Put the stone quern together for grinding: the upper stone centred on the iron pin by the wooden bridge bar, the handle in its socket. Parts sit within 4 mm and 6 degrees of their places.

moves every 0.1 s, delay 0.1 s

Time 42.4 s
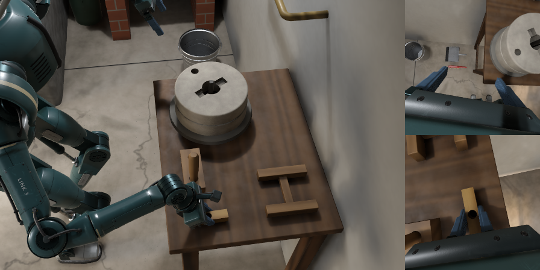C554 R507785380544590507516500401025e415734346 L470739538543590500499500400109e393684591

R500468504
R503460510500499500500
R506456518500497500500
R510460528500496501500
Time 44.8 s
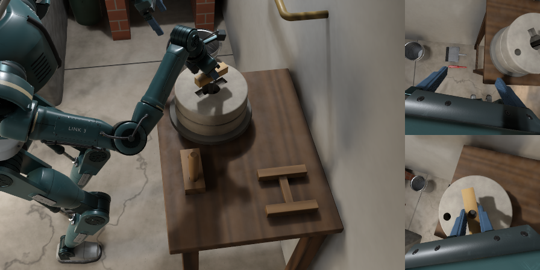C554 R510745481535590526560500420025e455724407 L470739538543590500499500400109e393684591

R500505500
hold
hold
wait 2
R501504500
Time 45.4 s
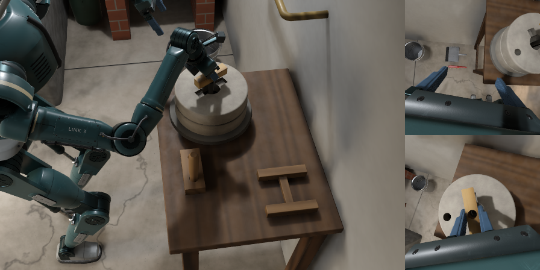C554 R510747482535590527561500420025e454725407 L470739538543590500499500400109e393684591

R502508500
R502510500e497507502
R501510500
R500510500
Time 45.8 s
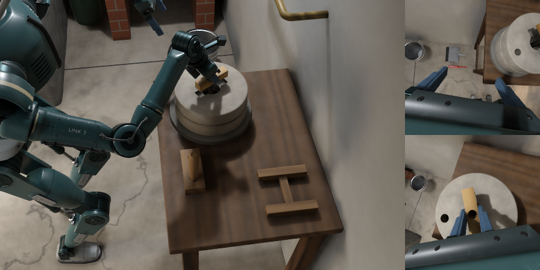C554 R510750482535590527561500420025e454727407 L470739538543590500499500400109e393684591

R500510500
R500509500
R500508500
hold
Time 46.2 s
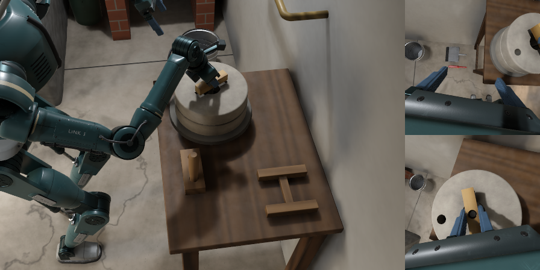C554 R510755482535590527561500420025e453729407 L470739538543590500499500400109e393684591

R500501500
R500500500500501500500
hold
hold
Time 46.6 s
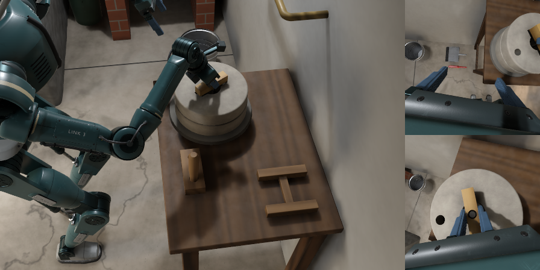C554 R510755482535590527560500420025e452729407 L470739538543590500499500400109e393684591

R500500501
R500501501
R500503501
R500506500
R500507500
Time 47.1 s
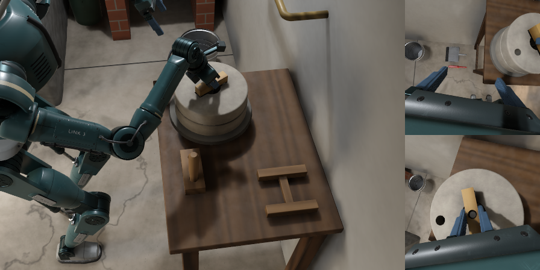C554 R510756482535590527560500420025e452730407 L470739538543590500499500400109e393684591

R500508500
R500507500
R500506499
hold
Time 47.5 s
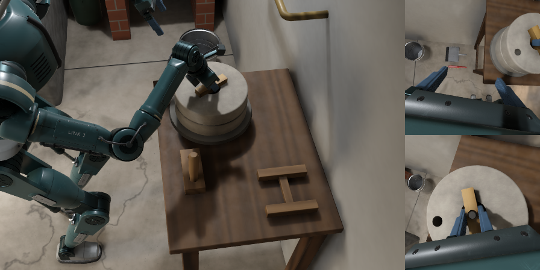C554 R510759482535590527560500420025e452731407 L470739538543590500499500400109e393684591

R500501500
hold
hold
R500501500500499500510
R500501500500499500507
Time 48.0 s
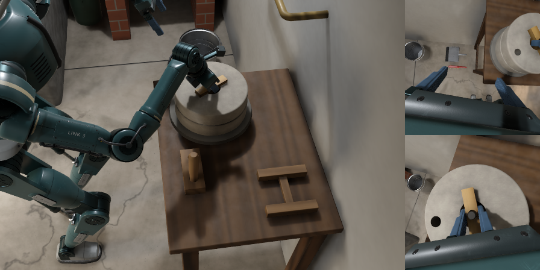C554 R510760482535590527560500420025e451731407 L470739538543590500499500400109e393684591

R500501500
hold
R500496500
R500490500
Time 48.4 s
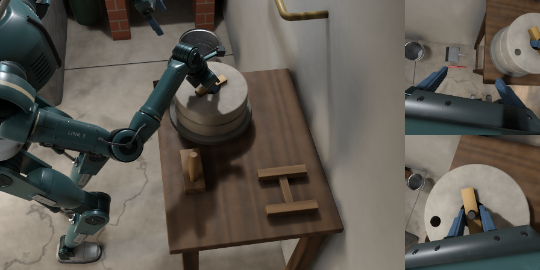C554 R510760482535590527561500420032e451731407 L470739538543590500499500400109e393684591

R500481499
R499471497500501500500
R498469488500502500520
R495477476499502500500
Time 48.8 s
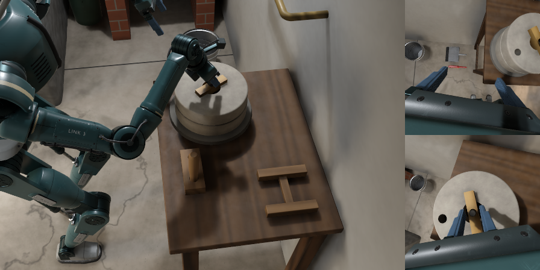C554 R510750481536589527560500420032e453728407 L470739538543590499499500400109e393684591

R493485463499504500500
R492489454500505500500e494507465
R491492450500505501500e491508462
R491492448500505501500e489505461
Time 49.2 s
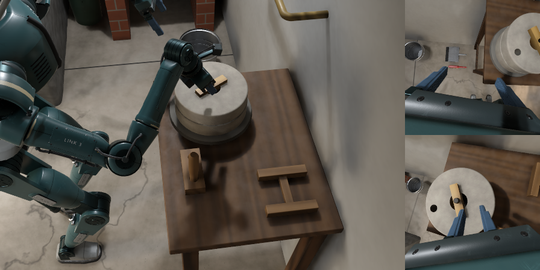C554 R507744463537590524555500416035e453728395 L470739538543590499499500400109e393684591

R491492447500505501500
R491492447500506501500
R491492448500506501500
R491492448499505501500
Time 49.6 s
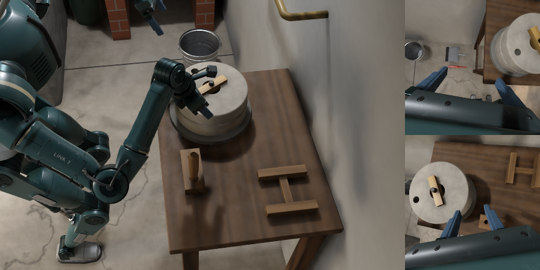C554 R503740440539590521547500412052e447729377 L470739538543590499499500400109e393684591

R491492448499505500500
R491493450500505500500
R492498458500505501500e480499473
R494507468
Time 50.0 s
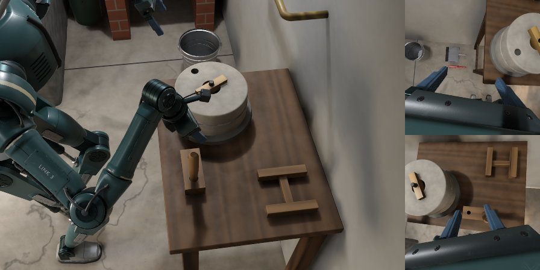C554 R499736418540590518541500409052e438727361 L470739538543590499499500400109e393684591

R497513480499502500500
R499514491
R500511497
R500506500
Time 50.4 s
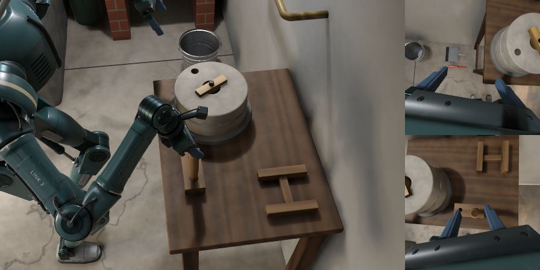C554 R497742410540590516538499408052e431729354 L470739538543590499499500400109e393684591

hold
hold
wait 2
R500505500
R500511500
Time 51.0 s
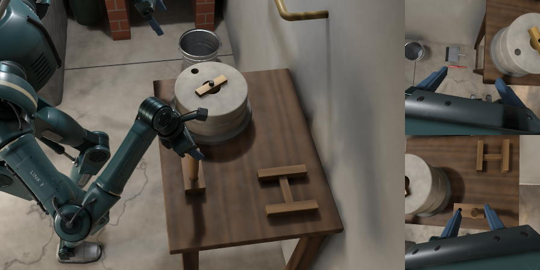C554 R497743410540590516538499408052e431729354 L470739538543590500499500400109e393684591

R500518499
R500523500
R500526500
R500525500500500500489
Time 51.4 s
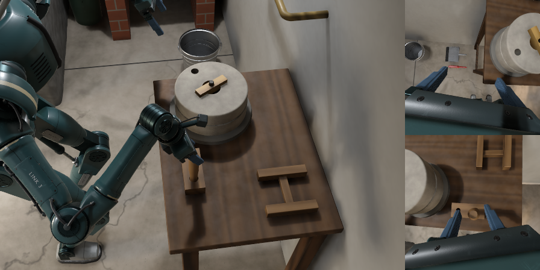C554 R497750410540590516538499408052e428731353 L470739538543590500499500400109e393684591

R501519499
R500513499
R500506500
hold
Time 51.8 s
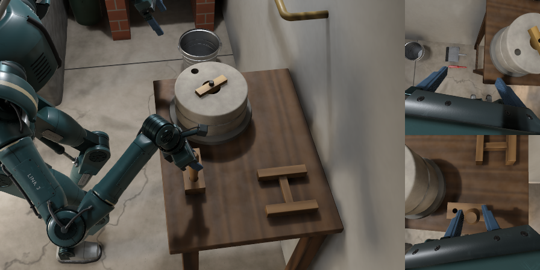C554 R498759410540590516538499408041e425734352 L470739538543590500499500400109e393684591

R500500500
hold
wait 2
R500500500500500500460
hold
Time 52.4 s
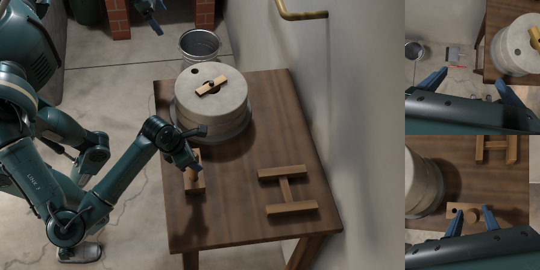C554 R497759410540590516538499408041e425734352 L470739538543590500499500400109e393684591

hold
hold
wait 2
R500496500
R500490500
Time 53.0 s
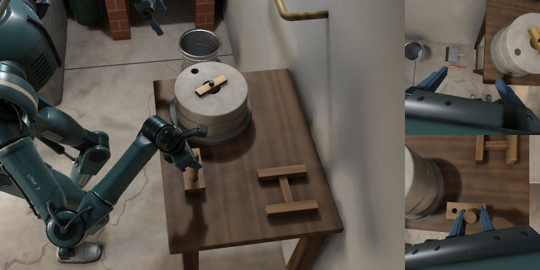C554 R497759410540590516538499408028e425734352 L470739538543590500499500400109e393684591

R500478501
R500464501
R501454503
R503449509500499500500
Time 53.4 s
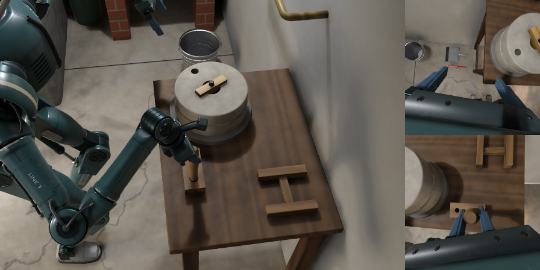C554 R498750410540590516538499408028e428731353 L470739538543590500499500400109e393684591

R506452519500498500500
R510459531500497500500e532472520
R513471541500497500500e531470523
R515482546500496500500
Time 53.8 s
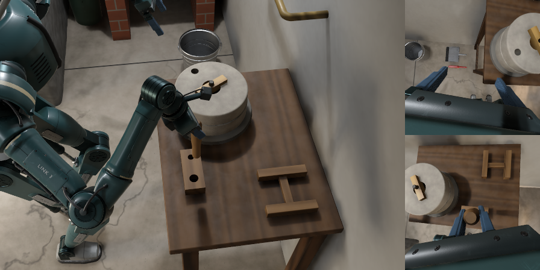C554 R500729419540590517541499409028e441721360 L470739538543590500499500400109e393684591

R516491551501495500500
R515497553501495499500
R511500553500496499500
R507500554500496499500
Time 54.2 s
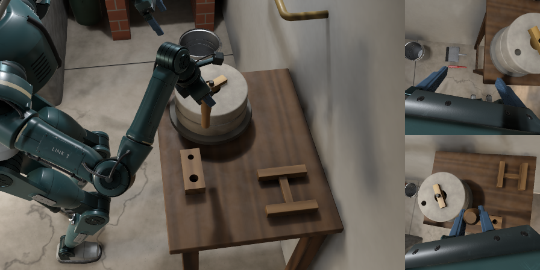C554 R507724441538590520547500412028e452715377 L470739538543590500499500400109e393684591

R501500555501495499500
R495500555501495500500
R490500554500495500500
R484500553500495500500
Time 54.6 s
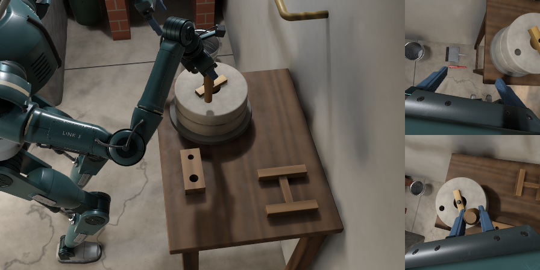C554 R508724465537590523553500415028e458712395 L470739538543590500499500400109e393684591

R481500551501495500500e501498538
R478500551501495500500e498500538
R479501546500496500500
R483502537500496499500
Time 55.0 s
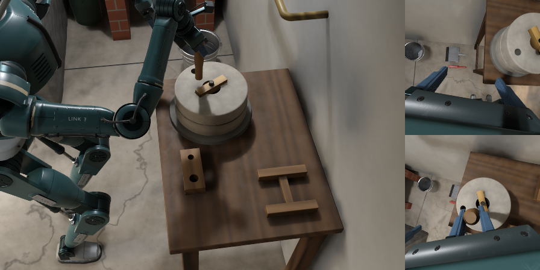C554 R501724485535590525558500419028e459710412 L470739538543590500499500400109e393684591

R489506525
R494511513
R498510505
R499505501500499500500
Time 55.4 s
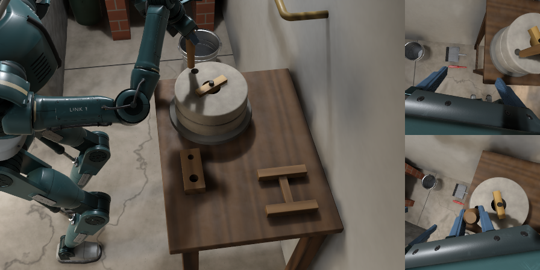C554 R495726500534590527562500422028e457710420 L470739538543590500499500400109e393684591

R500501500
hold
hold
hold
R504501499
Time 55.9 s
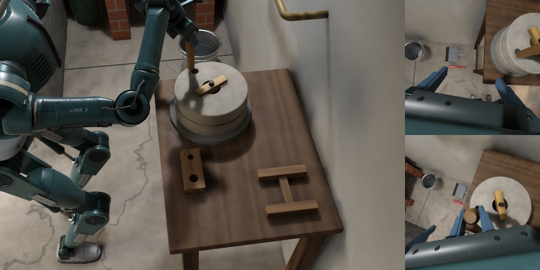C554 R494729500534590527563500422028e457711420 L470739538543590500499500400109e393684591

R508504498
R508507498500500501500
R506509499
R504509499
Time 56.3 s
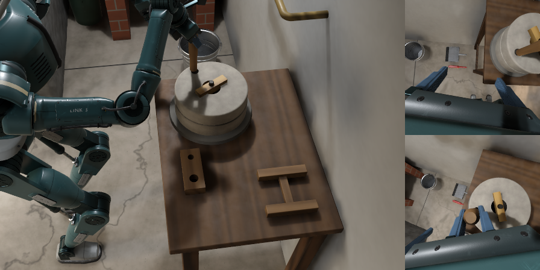C554 R497730500534590527563500422028e457711420 L470739538543590500499500400109e393684591

R502510499
R500510500
R499510500
R500510500
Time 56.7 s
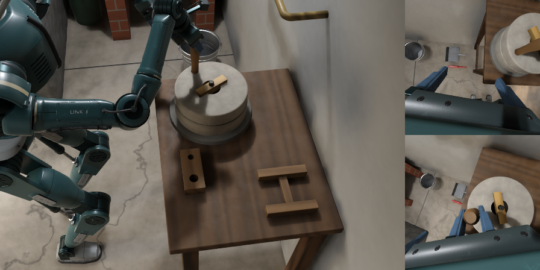C554 R498735500533590527563500422028e457713419 L470739538543590500499500400109e393684591

R500510500
R500509500
R500507500
R500504500
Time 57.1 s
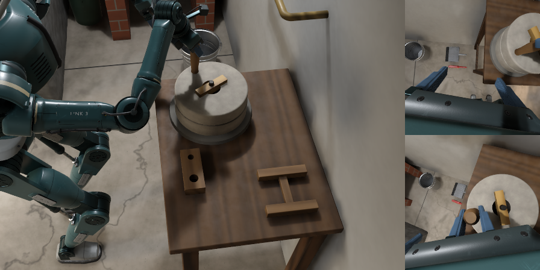C554 R498739500533590527563500422028e456716419 L470739538543590500499500400109e393684591

hold
R500500500
hold
R500500500500500500518
hold
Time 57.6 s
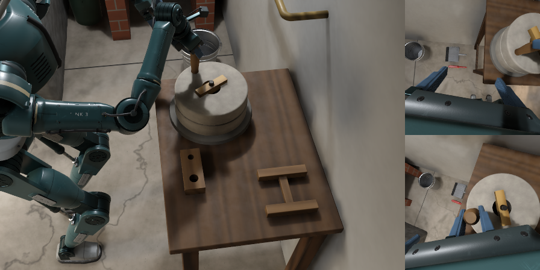C554 R498740500533590527563500422028e456716418 L470739538543590500499500400109e393684591

hold
hold
hold
R500495500
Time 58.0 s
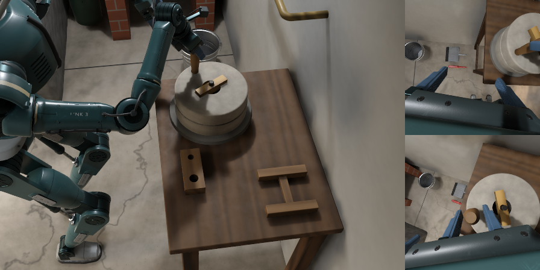C554 R498740500533590527563500422046e456716418 L470739538543590500499500400109e393684591

R500489500
R500478500
R499470500500500500524
R494469499
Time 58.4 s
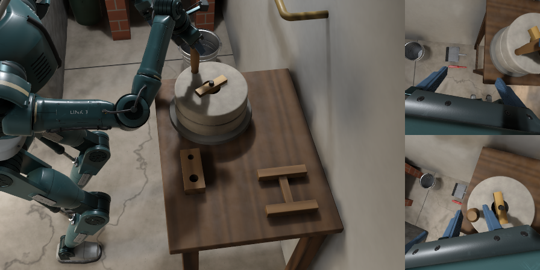C554 R498733500533590527563500422046e457713419 L470739538543590500499500400109e393684591

R489473497
R478482495e501498498
R469491493
R465496492e502500489
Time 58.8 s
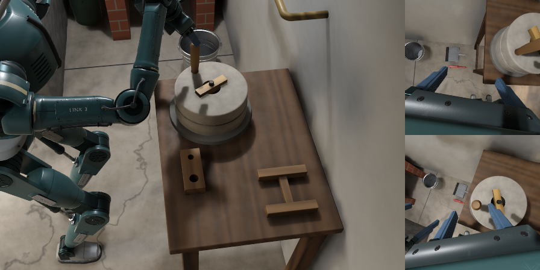C554 R490723498534590527563500422070e458709419 L470739538543590499499500400109e393684591

R466499492e504492485
R475501494e503492488
R485501497e502493493
R493500499e501496497
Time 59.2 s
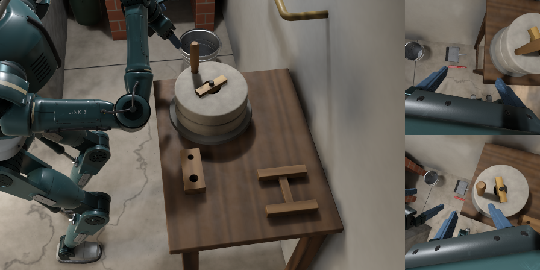C554 R478722495534590527563500422070e459707414 L470739538543590499499500400109e393684591

hold
hold
hold
hold
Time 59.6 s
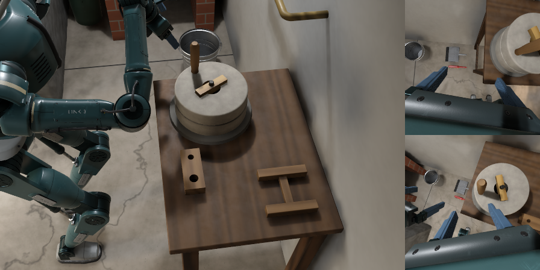C554 R477722495534590527563500422070e459706413 L470739538543590500499500400109e393684591

hold
hold
hold
hold
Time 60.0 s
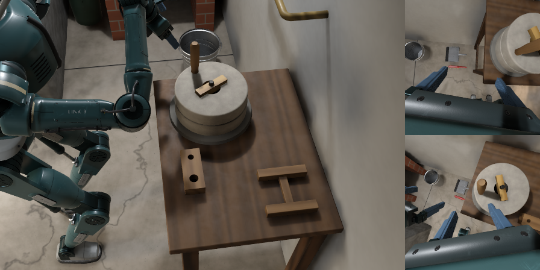C554 R477722495534590527563500422070e459706413 L470739538543590500499500400109e393684591

done
